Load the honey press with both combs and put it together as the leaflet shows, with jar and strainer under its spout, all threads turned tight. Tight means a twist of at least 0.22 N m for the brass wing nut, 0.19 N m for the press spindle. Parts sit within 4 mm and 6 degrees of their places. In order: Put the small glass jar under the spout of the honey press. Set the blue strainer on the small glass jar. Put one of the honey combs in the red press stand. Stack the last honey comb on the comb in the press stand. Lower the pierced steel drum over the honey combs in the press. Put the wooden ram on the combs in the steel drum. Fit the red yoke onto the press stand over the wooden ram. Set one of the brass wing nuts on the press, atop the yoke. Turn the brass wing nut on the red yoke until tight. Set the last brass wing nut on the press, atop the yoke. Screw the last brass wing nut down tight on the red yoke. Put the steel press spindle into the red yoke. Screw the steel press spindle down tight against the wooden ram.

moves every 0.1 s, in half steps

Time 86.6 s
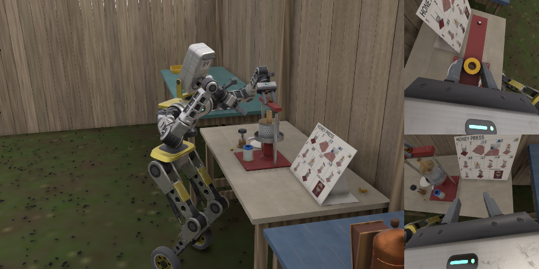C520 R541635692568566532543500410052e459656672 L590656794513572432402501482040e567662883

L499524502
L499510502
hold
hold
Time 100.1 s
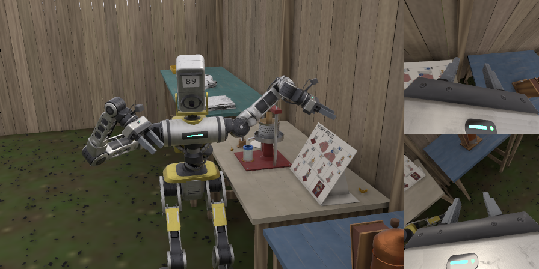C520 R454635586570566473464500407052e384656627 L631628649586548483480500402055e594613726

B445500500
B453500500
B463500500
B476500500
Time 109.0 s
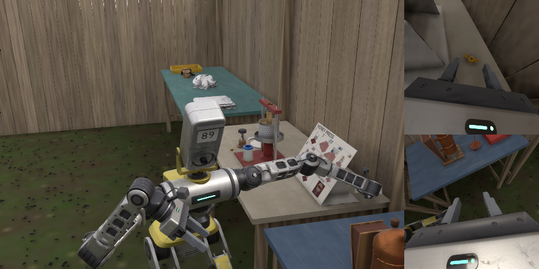C520 R495659473575566494493500400052e414680496 L686731677522546586597500475055e607681645

hold
L507510518497500500500
L510520536497502500500
L512524540497502500500
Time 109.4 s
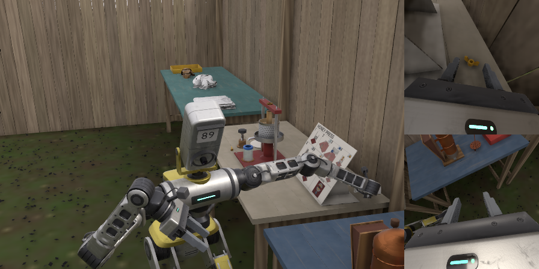C520 R495659473575566494493500400052e414680496 L687733682523547585597500475055e608682645

L510520536497502500500
L509520527
L507514520497500500500
L504508511
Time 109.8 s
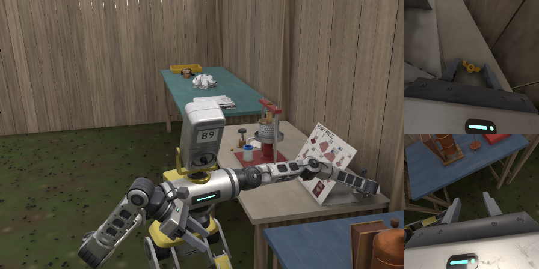C520 R496659473575566494493500400052e414680496 L689737687523549584597500474055e608686643

hold
hold
L500500500500500500460
L499500502500500500460
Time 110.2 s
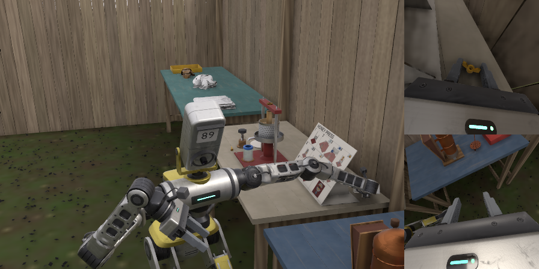C520 R495659473575566494493500400052e414680496 L689737688523549584597500474038e608686642

L500500500500500500460
hold
L500500500
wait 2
L498480493502500501500
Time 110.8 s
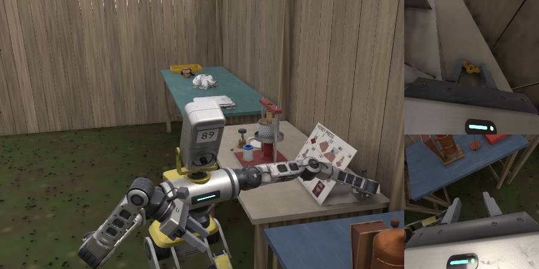C520 R495659473575566494493500400052e414680496 L689737688523549584597500474038e608686642

L496460482503500500500
L491456460506498499500
L486462436508496499500
L483464424510496497500
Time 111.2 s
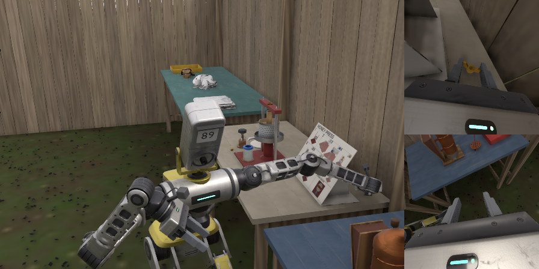C520 R495659473575566494493500400052e414680496 L687729679522545586597501475038e608681645

L484460422508500496500
L486454423504508498500
L487448422499516502500
L490440419495526504500
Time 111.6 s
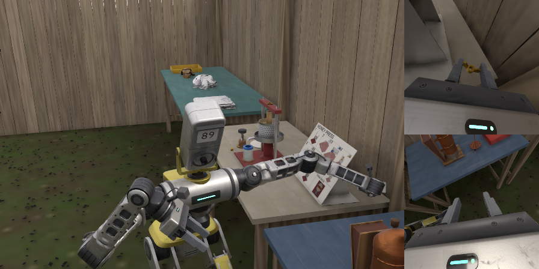C520 R496659473575566494493500400052e415680496 L684719661528543586595500470038e607678647

L491432417495532504500
L487430419494536505500e481472528
L484428419494542505500e478474531
L480426421494550505500
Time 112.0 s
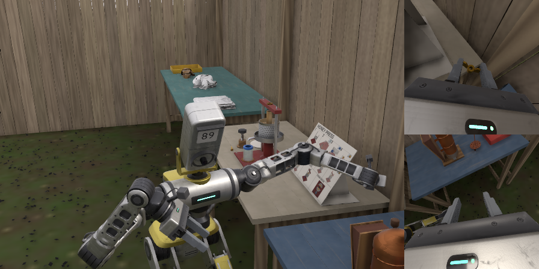C520 R496659473575566494493500400052e415680496 L681703643548548573583501445038e602671653

L476424426494556505500
L470424431496562505500
L462426435498570506500
L459428435498572506500
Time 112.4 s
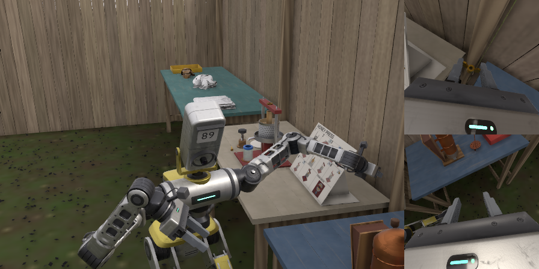C520 R496659473575566494493500400052e415680496 L674686628574552543549501413038e592662663

L456434436498572503500
L453450431498574503500
L446466426498574503500
L441484422497574500500e461532538
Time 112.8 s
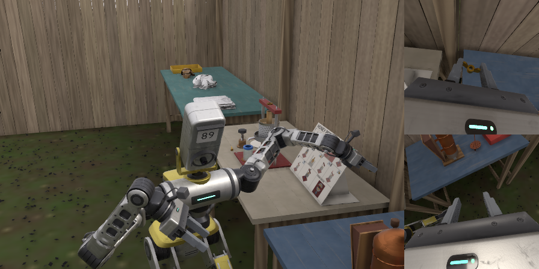C520 R495659473575566494493500400052e415680496 L664674613584554498497500400038e580661673

L437502418497574498500e468540531
L434520416497572498500
L429536415497570498500
L428548417495566496500
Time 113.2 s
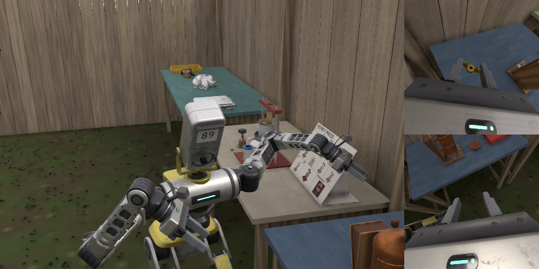C520 R495659473575566494493500400052e414680496 L649678594572552454446500416038e573669680

L430556421494562495500
L432560425495560496500
L434560431495556496500
L447548444495544496500
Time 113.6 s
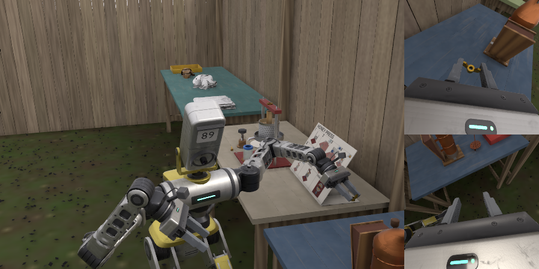C520 R495659473575566494493500400052e414680496 L634691578545547424414499448038e573677681

L462532461498530496500
L480518480501516498500
L494506495500506500500
hold
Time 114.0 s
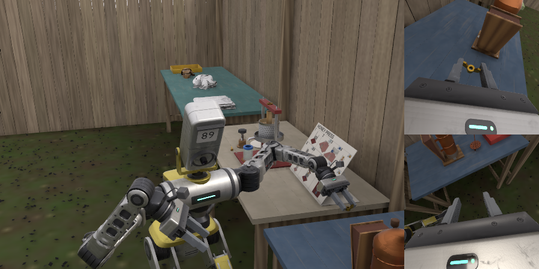C520 R495659473575566494493500400052e414680496 L628695572534546418408500461038e575680680

hold
hold
R500496500 L500494500
R500486500e500486500 L500486500e502494501
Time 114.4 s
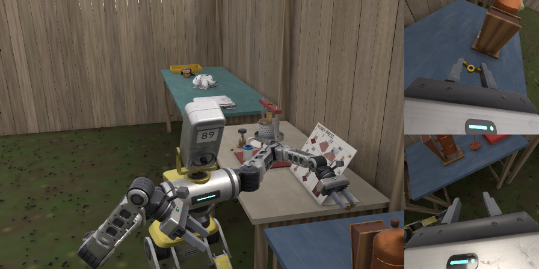C520 R495658473575566494493500400052e415680496 L628694573534546418408500461038e574680680

R502476501e500476500 L500478500e501480498
R502470501e497468500 L500470500e500466500
R500464500e497462500 L500462500e500460500
R498454499e497452500 L500454500e500452500
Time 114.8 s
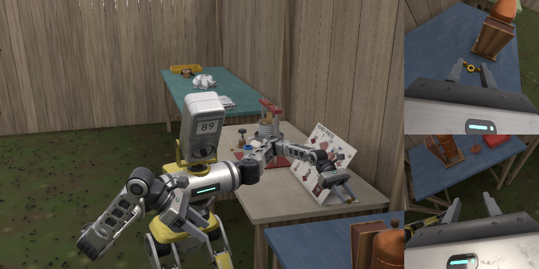C520 R496651474575566494493500400052e415673496 L628687572534546418408500461038e575674680

R498446499e503448500 L500448500e502450501
R500442500e506448499 L500444500e502452501
R502452501e504454498 L500450500e501458498
R500456500e501456498 L500454500e500458500
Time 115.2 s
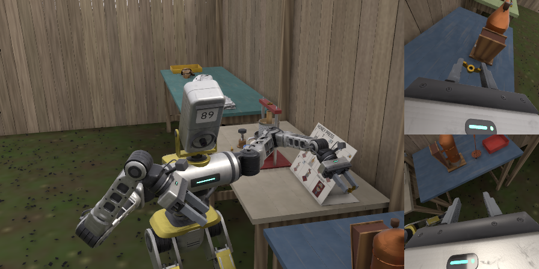C520 R496639473575566494493500400052e415661496 L628675573534546418408500461038e575663680

R500456500e500456500 L500456500e500456500
R500456500e500456500 L500458500e500456500
R500458500e500458500 L500458500e500456500
R500458500e497456500 L500456500e500454500
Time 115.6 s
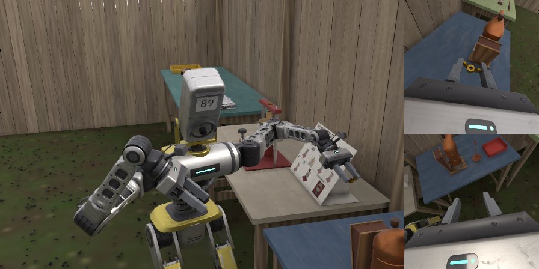C520 R496629473575566494493500400052e415652496 L628665572534546418408500461038e575653680

R500454500e500454500 L500452500e500454500
R500452500e501454498 L500452500e500456500
R500454500e500456500 L500456500e500456500
R500458500e500456500 L500458500e500456500
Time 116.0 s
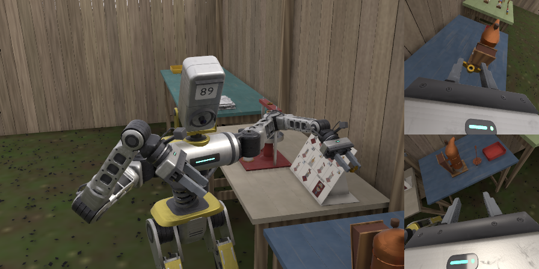C520 R496619473575566494493500400052e415641496 L628655572534546418408500461038e575643680

R500460500e500458500 L500458500e500456500
R500460500e500458500 L500460500e500458500
R500458500e500458500 L500458500e500460500
R500456500e500458500 L500458500e500460500
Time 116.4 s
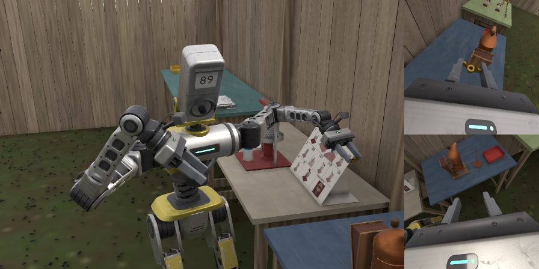C520 R496609473575566494493500400052e415632496 L628646572535546418408500461038e575634680

R500456500e500456500 L500456500e500458500
R500458500e500456500 L500458500e500456500
R500458500e500458500 L500458500e500456500
R500462500e497460500 L500462500e500458500
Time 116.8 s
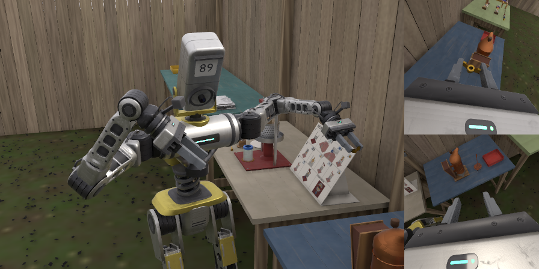C520 R496600473575566494493500400052e415622496 L628636572534546418408500461038e575624680

R500470500e493464502 L500468500e499458502
R500478500e494474501 L500476500e496466502
R500486500e499486502 L500486500e500484503
R500494500 Le500496500
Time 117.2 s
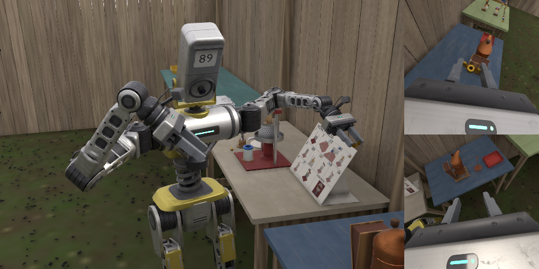C520 R496596473575566494493500400052e414617496 L628632573534546418408500461038e575617680

hold
hold
hold
hold
B497500500
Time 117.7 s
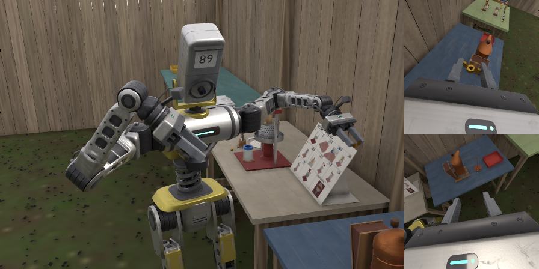C520 R496596474575566494493500400052e414617496 L628632572534546418408500461038e575617680

B492500500
B484500500
B477500500
B470500500
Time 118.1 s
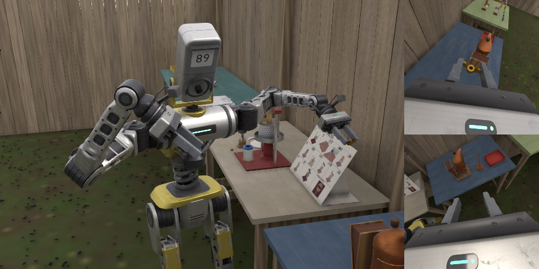C520 R492596481575566495493500400052e412616502 L625632580534546418408500461038e572617686

B464500500
B457500500
B452500500
B447500499
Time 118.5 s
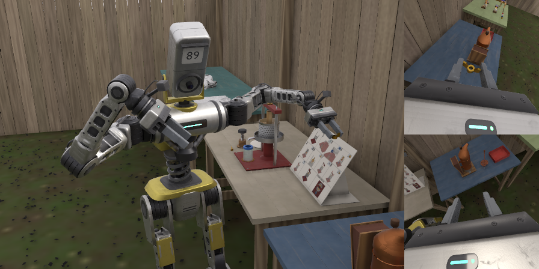C520 R484596498575566494493500400052e404616518 L616632597534546418408500461038e564617702

B442500499
B438500500
B435500500
B433500500
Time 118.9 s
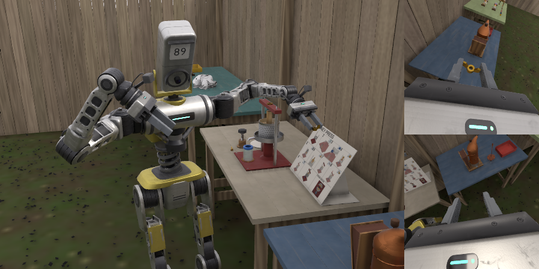C520 R471596524575566494492500400052e392616543 L604632622534546418408500461038e552617727

B431500500
B430500500
B430500500
B430500500
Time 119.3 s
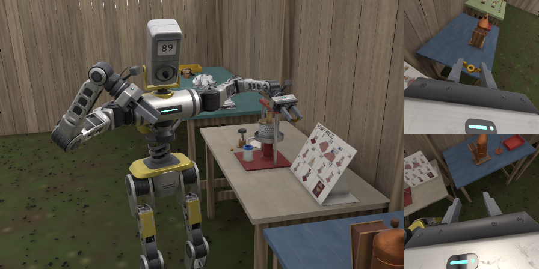C520 R458596552575566494492500400052e378616571 L591632651534546418408500461038e539617755

B431500500
B433500499
B436500499
B440500500
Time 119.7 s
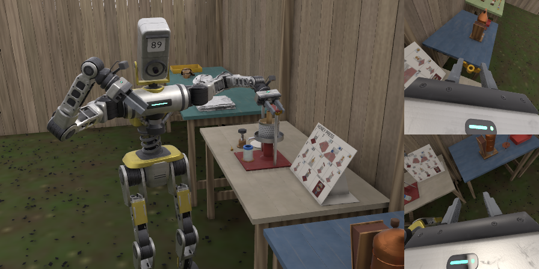C520 R445596579575566494492500400052e365616598 L578632677534546418408500462038e526617782

B444500500
B449500500
B454500500
B459500500
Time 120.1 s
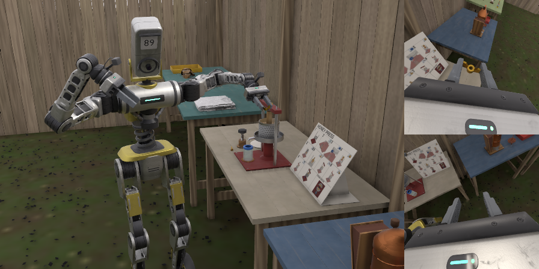C520 R435596598575566494492500400052e355616619 L568632697534546418408500462038e516617803

B465500500
B472500500
B480500500
B487500500
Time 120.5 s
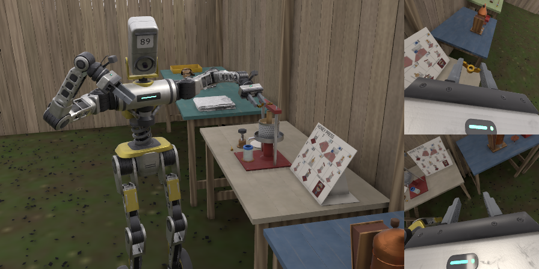C520 R430596609575566494492500400052e350616630 L563632707534546418408500462038e510617814

B494500500
B499500503
B503500510
B506500518
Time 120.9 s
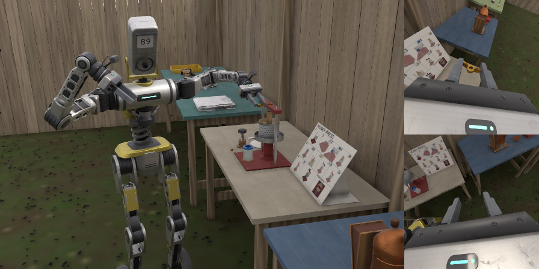C520 R433596609575566496494500400052e351616631 L564632710536546419408500460038e509617816

B508500527
L502500501 B510501536
R503500500 L500500503 B513501543
B515501550
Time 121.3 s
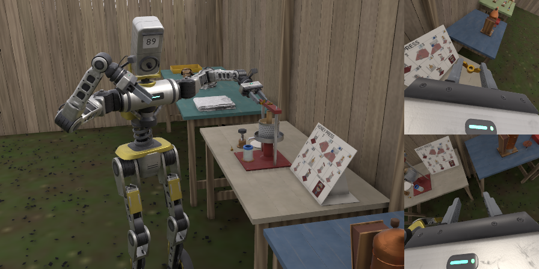C520 R451596607575566504506500400052e365616620 L569632723545546423414500449038e502618821

B517501557
L500500500 B518501563
B520501568
R502500501 B522501572
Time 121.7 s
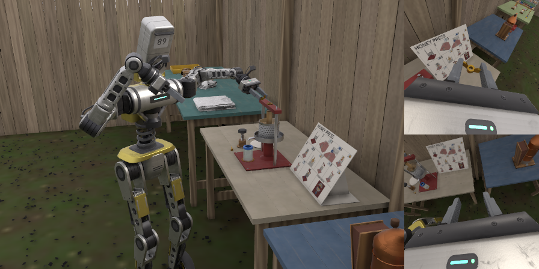C520 R480596609573566519526500403052e392616605 L573632746560546434426500433038e489618829

L502500501 B523501576
B523502578
B523502580
B524502580
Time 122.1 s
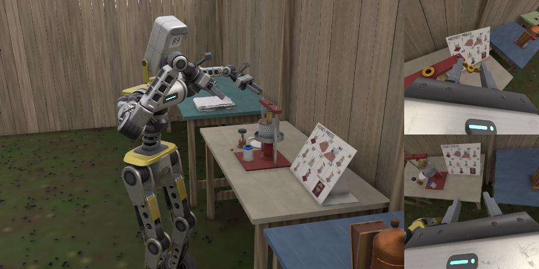C520 R515596619566566536549500413052e430616594 L572632775574546450444500417038e470618834

B524502580
B523502578
B522502576
B521501572
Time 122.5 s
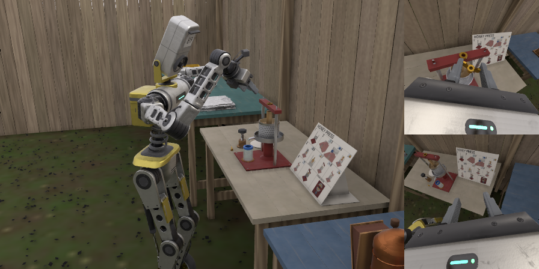C520 R546596637555566551568500427052e470616592 L564632802583546469465500406038e451618835

B520501568
B519501563
B517501557
B515501551
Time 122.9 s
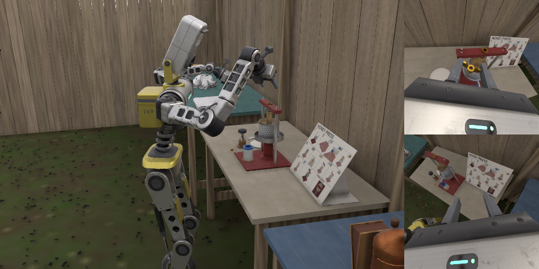C520 R567596656544566560581500441052e502616598 L554632821588546485484500401038e435618832

L498500499 B513500544
R498500499 B511500536
L501500498 B508500527
R498500499 L501500498 B506500519
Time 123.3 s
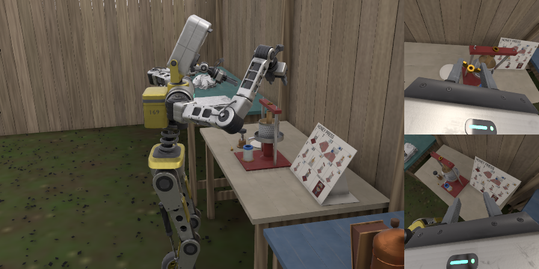C520 R577596667538566565586500449052e520616604 L547632830589546495494500400038e427618829

R497498498 B503500510
L501498498
hold
hold
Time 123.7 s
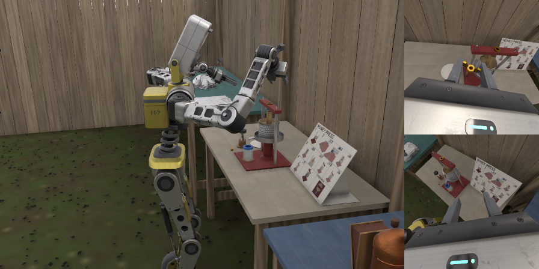C520 R577596668537566565587500450052e522616605 L546632831589546496495500400038e426617829

hold
L517518501500498500500
L533538503
L549556505500496500500
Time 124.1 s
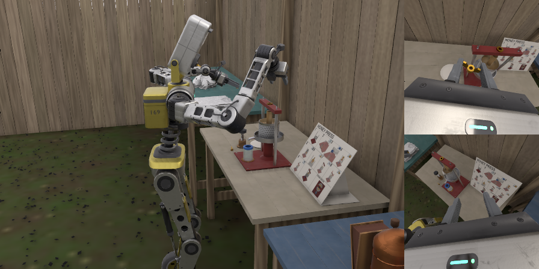C520 R578596668538566565587500450052e522616605 L551637831589546497496500400038e429616831

L558566507500494500500
L562570505500494500500e567508534
L559566502499492502500e567526531
L552534492500486503500
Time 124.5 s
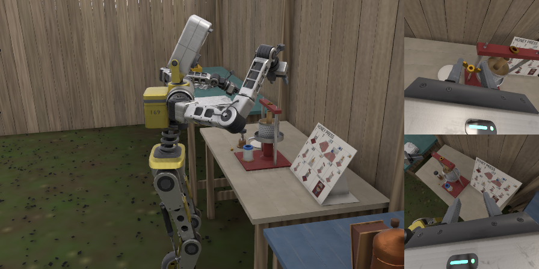C520 R578596668538566565587500450052e522616605 L564652832588547501502500400038e442617838

L544496479500478503500
L549468472499474502500
L558456474499472502500
L571462479499472502500
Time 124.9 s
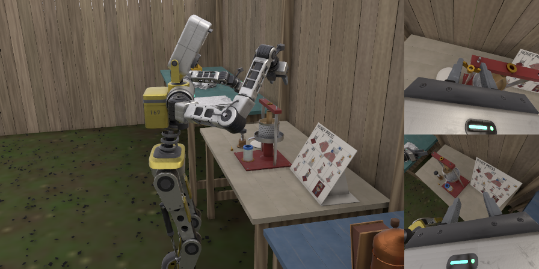C520 R578596668538566565587500450052e523616605 L576645826586548518521500402038e459620842

L576476483499474502500
L558498487500482500500
L533514493500490500500
L512514497
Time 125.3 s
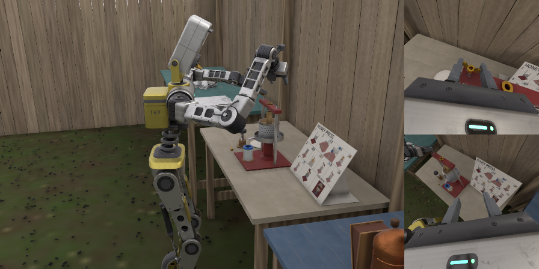C520 R578596668538566565587500450052e523616605 L587645824583549528533500405038e478619843

hold
L500500500500500500500
hold
L500502500
L498512499
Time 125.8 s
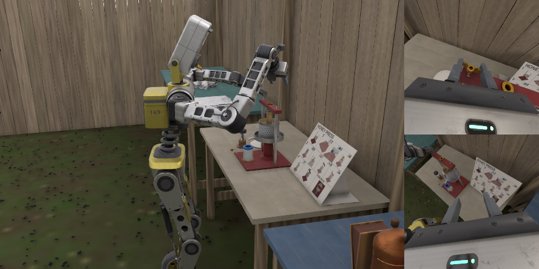C520 R578596668537566565587500450052e523616605 L588646824583549528533500406038e478619843

L498524496
L498526496
L500524497
L500514500499500502500
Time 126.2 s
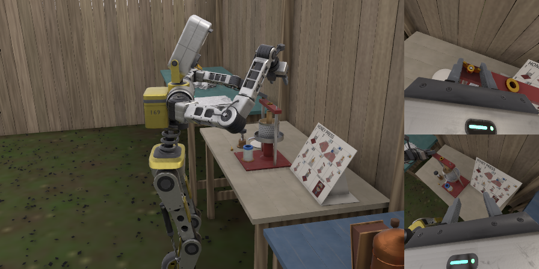C520 R578596668537566565587500450052e523616605 L587651823583549529533500406038e479619843

hold
hold
L500502500500500500518
hold
hold
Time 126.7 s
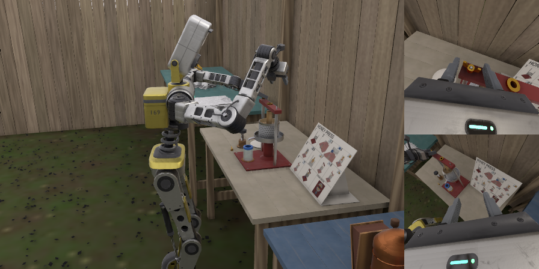C520 R578596668537566565587500450052e523616605 L587651823583549529533500406056e479619843

hold
L497496498
L481482493
L466468492499500502503
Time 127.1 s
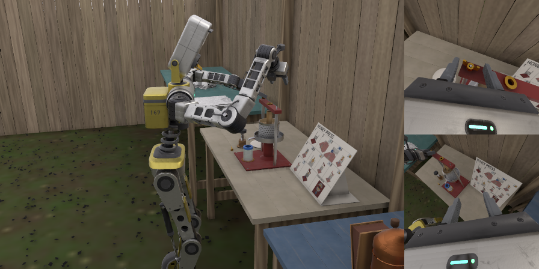C520 R578596668537566565587500450052e523616605 L584649822582549528533500406057e477619843

L475470496496502512500
L493480502493506525500
L505496504491510538500
L508508503489514550500
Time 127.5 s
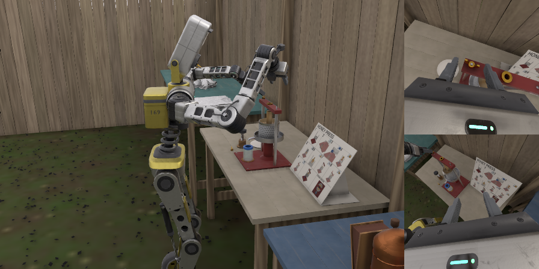C520 R578596668537566565587500450052e523616605 L583646823571568521528501404059e478618843

L504510501487516556500
L501506498487516556500e566474483
L500502497488514554500
L501498498490514555500
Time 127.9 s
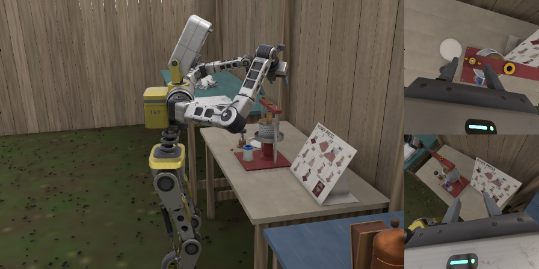C520 R578596668538566565587500450052e523616605 L583647823537593507516501401059e493613839

L504496501493514555500
L509492502494514551500
L508492503495510539500
L505494504496506528500
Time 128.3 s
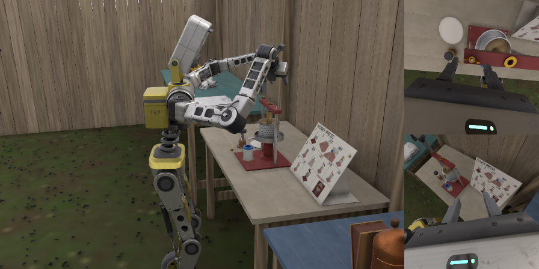C520 R578596668538566565587500450052e523616605 L585645823504600500506500400059e511608830

L503498502499502514500
L502500501
hold
hold
